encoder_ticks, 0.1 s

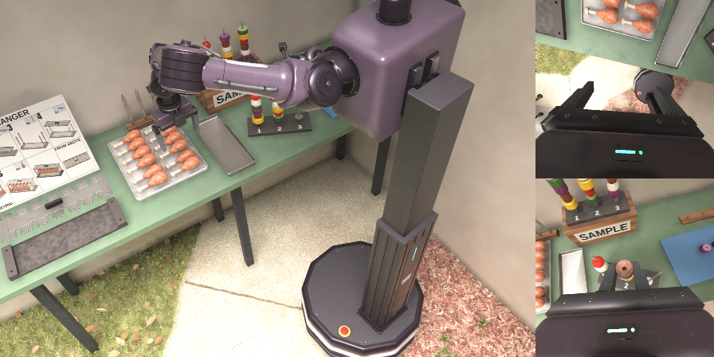R joints 40 19 -72 103 -14 -96 -79, 511 -4 239, 67 -22 -71, -32 -95 -1, 28. L joints -39 122 17 100 -60 20 121, 452 431 293, 0 0 -100, 0 -100 0, 110. Torso joints 947. Base. Camera -533 803 1245, 54 -37 -76, -63 -77 -7
2504,2262,1231,3219,1883,954,1144,28,1604,3438,2241,3185,1370,2272,3425,110,947,0,0,2048

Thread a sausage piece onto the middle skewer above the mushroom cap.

2503,2265,1246,3197,1876,980,1130,22,1604,3438,2241,3185,1370,2272,3425,110,947,0,0,2048
